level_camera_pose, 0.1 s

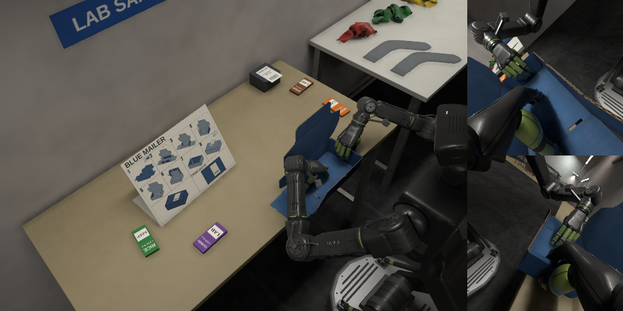R 398 1300 1091, 0 99 -14, -72 -10 -69, 10, tips 14 37 122, 21 62 125, 4 63 125, -12 64 121, -28 64 109. L 246 1321 975, 2 100 3, -80 4 -60, 96, tips 16 12 122, 21 -106 124, 4 -106 125, -13 -107 121, -28 -105 102. Base. Camera 2186, -5 76 65, 100 7 0
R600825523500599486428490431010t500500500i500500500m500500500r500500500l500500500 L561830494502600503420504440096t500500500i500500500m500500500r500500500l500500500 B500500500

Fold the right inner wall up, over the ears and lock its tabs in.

R599824523500599486428490431000t505526488i500485495m501491497r500497500l500500501 L561834493502600501421502439089t502496501m496508502l499499500
